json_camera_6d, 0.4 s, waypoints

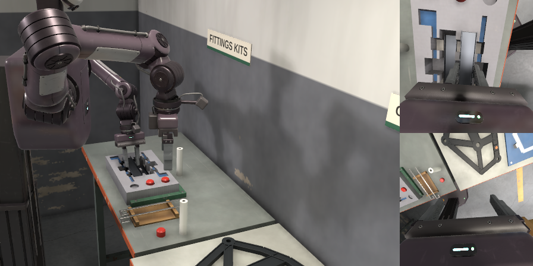R -85 57 1131, -3 93 37, 12 37 -92, 110. L -268 119 1742, 8 99 14, -91 13 -39, 33. Base. Camera 1630, 3 -93 -37
{"right": {"position": [-0.085, 0.057, 1.131], "rotation": [0.992, -0.013, 0.123, 0.119, 0.368, -0.922], "gripper": 0.110}, "left": {"position": [-0.268, 0.119, 1.742], "rotation": [0.402, 0.100, -0.910, -0.912, 0.127, -0.389], "gripper": 0.033}, "base": [0.000, 0.000, 0.000]}

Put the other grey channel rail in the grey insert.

{"right": {"position": [-0.084, 0.057, 1.132], "rotation": [0.992, -0.013, 0.123, 0.119, 0.369, -0.922], "gripper": 0.110}, "left": {"position": [-0.269, 0.153, 1.756], "rotation": [0.402, 0.099, -0.910, -0.912, 0.128, -0.389], "gripper": 0.025}, "base": [0.000, 0.000, 0.000]}
